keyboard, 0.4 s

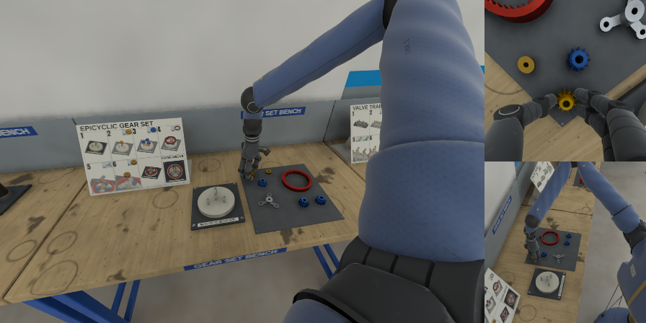R 40 563 657, 0 100 0, -56 0 -83, 30, tips 0 -27 176, 15 25 178, -15 25 178. Head -33 37. Camera 589, 0 60 80, 100 0 0

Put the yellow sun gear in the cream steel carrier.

> r4 x15 thumb 0 -3 1 index 0 1 1 middle 0 2 1
